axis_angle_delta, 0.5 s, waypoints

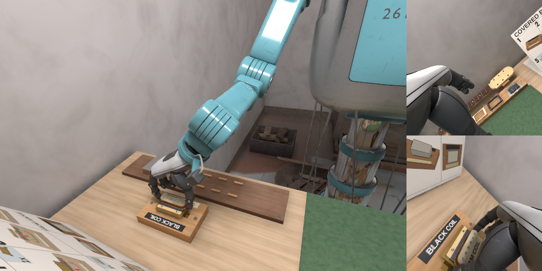R 484 -417 49, 0 1 -100, 4 -100 -1, 45, tips 15 6 124, 15 88 125, 6 45 63. L 480 14 419, 0 0 -100, -100 0 0, 96, tips 15 12 123, 21 -106 124, 4 -106 125. Base. Camera 773 -169 414, -77 -42 -48, -45 89 -7

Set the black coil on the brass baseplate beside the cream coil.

right position: -1.6 -0.3 2.6; rotation: 0.00 0.00 1.00 11.2; gripper: 5.2; thumb: 0.0 -0.5 0.0; index: 0.0 0.4 0.0; middle: 0.0 -0.1 1.1
base: 0.0 0.0 0.0
